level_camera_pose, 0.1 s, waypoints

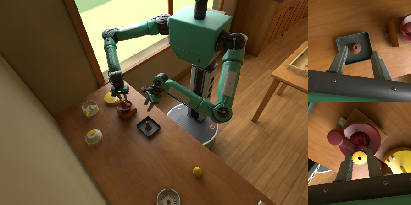R -299 968 884, 0 100 0, -100 0 3, 26. L -112 896 743, -45 88 -17, -35 0 94, 46. Base. Camera 1126, -6 76 65, 100 8 0
R425742471500600500400500503026 L472724436455588483465500594046 B500500500

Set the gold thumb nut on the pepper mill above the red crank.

R425743471500600501400500505015 L472724436455588483466500594046 B500499500
